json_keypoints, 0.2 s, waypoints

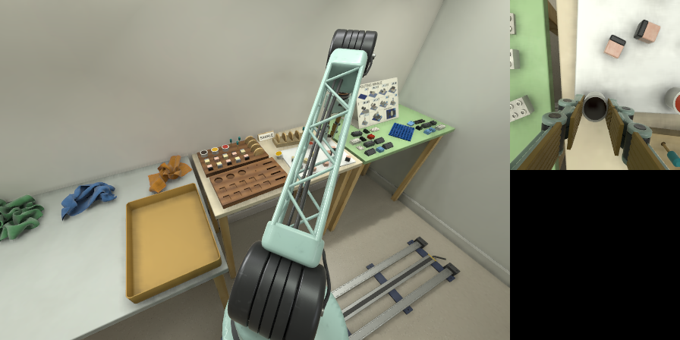R 47 -1032 61, 0 0 -100, 76 64 0, 36. Base. Camera 15 133 738, 31 -68 -67, -91 -41 0
{"arm": {"points": [47.4, -1032.3, 181.3, 26.2, -1050.0, 61.3, 68.7, -1014.2, 61.3]}, "base": [0.0, 0.0, 0.000]}

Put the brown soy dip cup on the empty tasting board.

{"arm": {"points": [87.6, -976.7, 235.0, 66.3, -994.5, 115.0, 108.7, -958.8, 115.0]}}
